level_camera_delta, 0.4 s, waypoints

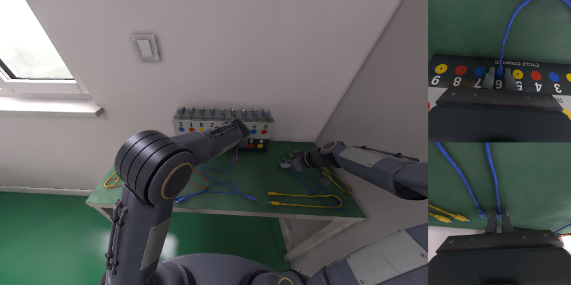R 327 514 428, -30 82 49, -85 0 -52, 11. L 85 473 511, 3 82 57, -100 0 6, 22. Base. Camera 1335, 0 66 75, 100 0 0

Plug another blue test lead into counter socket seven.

R456456488508515504490 L458465480490482500500 B500500500
